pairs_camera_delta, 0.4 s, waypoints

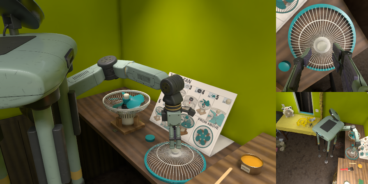R 152 200 961, 9 92 37, -6 38 -92, 52. Base. Camera 664, -2 -92 -38

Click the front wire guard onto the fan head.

position x=+5 y=+40 z=+16 rotation rx=+0.5 ry=-1.6 rz=+4.2 | base forward=+0 left=+0 turn_left=+0.0
